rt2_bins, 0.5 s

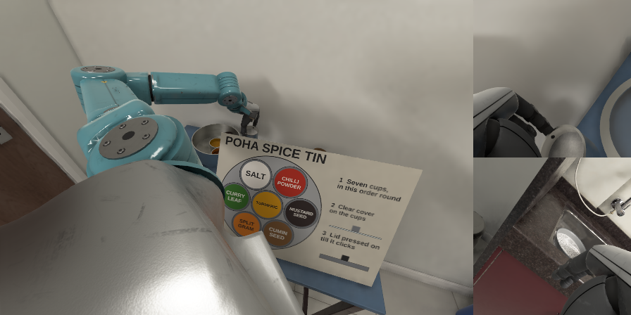R 414 -500 1000, 0 -1 -100, 67 -74 0, 96, tips 15 -12 123, 21 106 124, 4 106 125. L 345 589 970, 1 0 -100, -82 -57 -1, 34, tips 15 -13 124, 15 -81 125, 6 -45 63. Base. Head 68 45. Camera 87 76 1399, 26 66 -71, 93 -37 0

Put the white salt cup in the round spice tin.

0 128 128 128 128 128 128 0 128 128 128 128 128 128 128 128 128 47 181 126 127 130 164 204 128 128 128 128 128 128 128 128 128 128 128 128 128 128
